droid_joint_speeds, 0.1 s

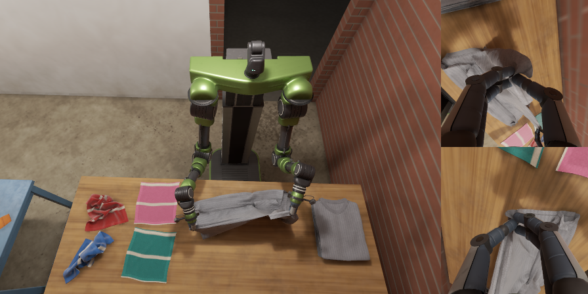R joints 15 9 115 27 -75 146, 595 -299 944, 28 0 -96, -89 -38 -26, 0, tips 0 -4 145, 12 6 148, -12 6 145. L joints 5 14 138 21 -91 156, 556 220 1094, 42 0 -91, 81 -45 37, 0, tips 0 4 141, 12 -8 144, -12 -8 144. Torso joints 599. Base. Camera 798 -151 2293, -46 1 -89, 1 100 0

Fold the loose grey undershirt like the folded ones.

[-0.02, 0.02, -0.29, 0.07, 0.34, -0.14, 1.00, 0.000, 0.000, 0.000, 0.000, 0.000, 0.000, 0.000, 0.000, 0.000, -0.03, -0.16, -0.17, -0.02, 0.31, -0.10, 1.00, 0.000, 0.000, 0.000, 0.000, 0.000, 0.000, 0.000, 0.000, 0.000, 0.000, 0.000, 0.000, 0.00]
